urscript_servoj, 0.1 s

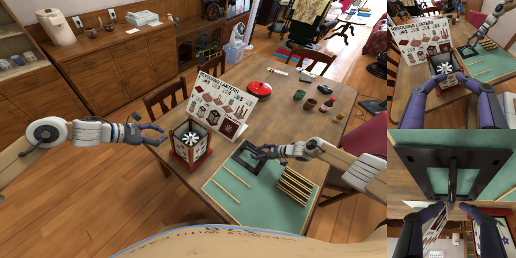R joints 28 41 -46 39 -36 16 -65, 446 -408 791, 51 40 -76, -62 79 0, 28, tips 0 -22 146, 0 23 146. L joints 45 34 -51 100 -52 -10 146, 443 51 1053, 28 -77 -56, -94 -34 0, 16, tips 0 17 146, 0 -16 147. Torso joints 641. Base. Head -9 51. Camera 91 -13 1505, 62 -10 -78, -16 -99 0
servoj([0.4946, 0.7203, -0.8083, 0.6864, -0.6238, 0.2878, -1.1395]) # right
rq_move(197) # right
set_thumb([0.000, -0.022, 0.146]) # right
set_index([0.000, 0.023, 0.146]) # right
servoj([0.7894, 0.5962, -0.8824, 1.7428, -0.9019, -0.1701, 2.5422]) # left
rq_move(223) # left
set_thumb([0.000, 0.017, 0.146]) # left
set_index([0.000, -0.016, 0.147]) # left
set_torso([0.641])
set_base([0.000, 0.000, 0.0000])
set_head([-0.1576, 0.8909])

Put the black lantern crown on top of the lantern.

servoj([0.5148, 0.6974, -0.8289, 0.6359, -0.6170, 0.3061, -1.1503]) # right
rq_move(212) # right
set_thumb([0.000, -0.018, 0.146]) # right
set_index([0.000, 0.019, 0.146]) # right
servoj([0.7888, 0.5967, -0.8822, 1.7438, -0.9017, -0.1699, 2.5423]) # left
rq_move(222) # left
set_thumb([0.000, 0.017, 0.145]) # left
set_head([-0.1588, 0.8918])
